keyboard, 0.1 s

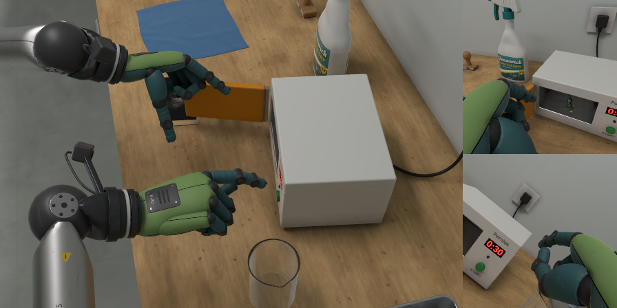R -18 651 421, 57 81 14, 79 -58 20, 0, tips 33 78 95, 29 110 121, 5 40 64, -10 38 59, -22 38 54. L -64 646 610, 53 77 -37, -71 16 -69, 72, tips 15 12 123, 15 -106 124, 6 -43 75, -10 -40 66, -21 -39 59. Camera 777, -1 78 63, 100 2 0

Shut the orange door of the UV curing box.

R> a6 f5 w3 l1 L> a4 r3 w6 i1 e4
